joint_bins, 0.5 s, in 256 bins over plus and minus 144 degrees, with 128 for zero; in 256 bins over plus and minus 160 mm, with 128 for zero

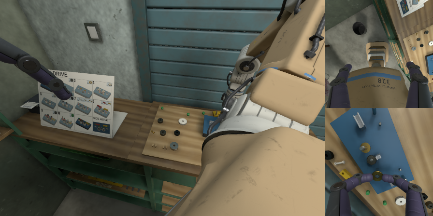R joints 9 132 -73 115 -22 18 16, 95 -618 80, 1 0 -100, 19 98 0, 18, tips 0 -21 130, 0 14 131. L joints 166 -19 -131 64 -2 93 -40, 280 -46 437, 0 0 -100, 0 -100 0, 126, tips 0 75 146, 0 -74 147. Torso joints 514. Base. Head -54 40. Camera 67 -73 543, 44 -62 -65, -81 -58 0

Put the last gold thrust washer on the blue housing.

128 126 128 128 128 126 128 6 128 128 128 128 128 128 128 128 128 128 128 128 128 255 128 128 128 128 128 128 128 128 128 128 128 128
